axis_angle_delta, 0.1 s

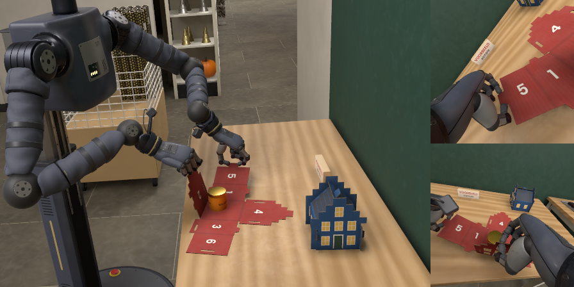R 429 -79 929, 18 42 -89, 98 -9 16, 0, tips 18 35 105, 20 49 106, 6 45 63, -10 43 56, -22 42 50. L 498 129 847, 0 10 -100, -100 -7 -1, 12, tips 17 -28 107, 17 -67 108, 6 -44 66, -10 -40 59, -21 -40 53. Base. Camera 894 -1262 1555, -29 87 -39, 96 28 -7

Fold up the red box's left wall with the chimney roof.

right position: 0.1 0.0 -0.5; rotation: -0.24 0.76 -0.60 0.4; thumb: 0.2 1.2 -0.7; index: 0.2 -1.1 -0.8; middle: 0.0 0.0 0.0; ring: 0.0 0.0 0.0; little: 0.0 0.0 0.0
left position: 0.1 -1.6 3.2; rotation: 1.00 0.09 0.02 4.0; gripper: 0.0; thumb: 0.1 -1.1 -0.5; index: 0.2 1.1 -0.5; middle: 0.0 0.0 -0.2; ring: 0.0 -0.1 -0.1; little: 0.0 0.0 -0.1
base: 0.0 0.0 0.0
